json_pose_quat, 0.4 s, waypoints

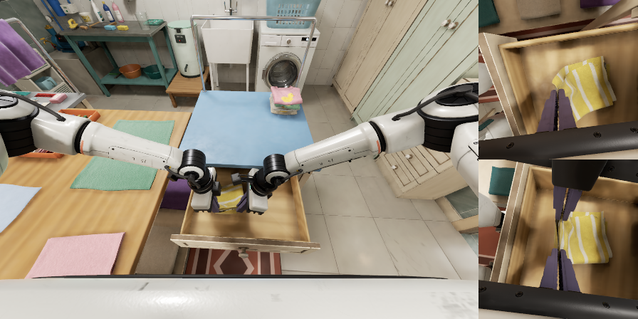R 365 -4 767, -2 34 -94, 100 -4 -3, 5. L 365 87 766, -4 -10 -99, 100 -5 -3, 4. Base. Head 0 52. Camera 145 0 1338, 61 0 -79, 0 -100 0
{"right": {"position": [0.365, -0.004, 0.767], "rotation": [0.131, -0.712, -0.681, -0.112], "gripper": 0.005}, "left": {"position": [0.365, 0.087, 0.766], "rotation": [0.025, 0.723, 0.689, -0.050], "gripper": 0.004}, "base": [0.000, 0.000, 0.000], "head": [0.001, 0.909]}

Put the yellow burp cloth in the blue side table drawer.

{"right": {"position": [0.351, -0.003, 0.744], "rotation": [0.136, -0.713, -0.680, -0.107], "gripper": 0.006}, "left": {"position": [0.351, 0.088, 0.741], "rotation": [0.020, 0.722, 0.689, -0.056], "gripper": 0.000}}
